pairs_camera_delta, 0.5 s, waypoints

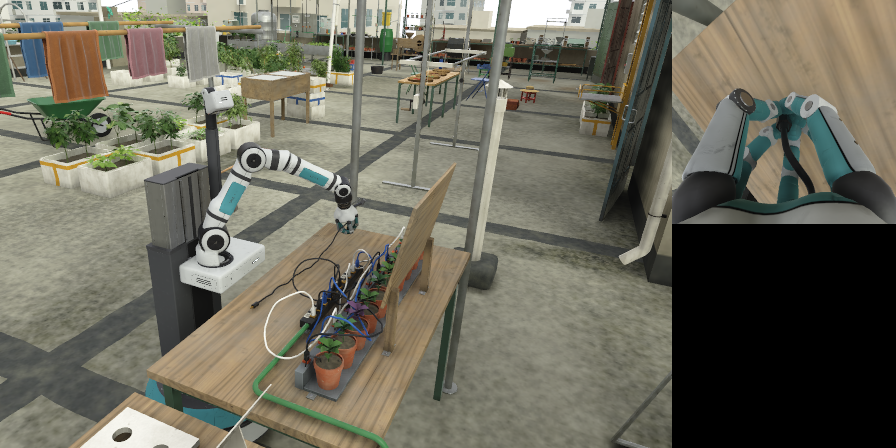R 53 33 2250, 11 75 65, -32 64 -69, 10, tips 0 -14 142, 8 -10 144, 13 -2 140, 8 8 136, -4 9 139. Base. Camera 983, 3 -92 -40

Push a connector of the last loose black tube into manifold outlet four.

position x=+0 y=+23 z=+23 rotation rx=+1.9 ry=+4.8 rz=+3.3 grip=-10 thumb thumb_x=+0 thumb_y=-1 thumb_z=+0 index index_x=+0 index_y=+0 index_z=+0 middle middle_x=+0 middle_y=+0 middle_z=+0 ring ring_x=-1 ring_y=+0 ring_z=+0 little little_x=+0 little_y=+0 little_z=+0 | base forward=+0 left=+0 turn_left=+0.0
